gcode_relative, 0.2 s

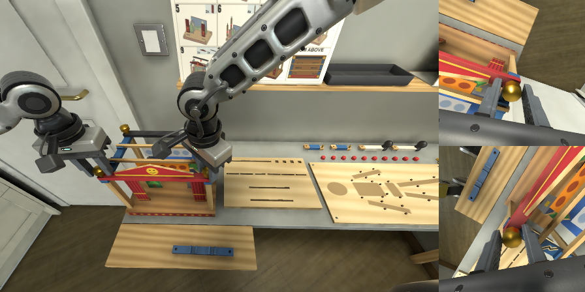R 359 -9 242, 0 0 -100, 79 61 0, 32. L 396 258 242, 0 0 -100, 1 100 0, 32. Base. Head -7 47. Camera 119 -10 593, 68 -8 -73, -12 -99 0

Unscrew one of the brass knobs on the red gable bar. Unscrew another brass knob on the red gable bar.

T1 G91 G1 X0.0 Y-0.1 Z0.8 A0.2 B-0.1 C-23.1 S31.7
T2 G91 G1 X-0.1 Y-0.4 Z-0.1 A0.1 B0.0 C-22.7 S31.7
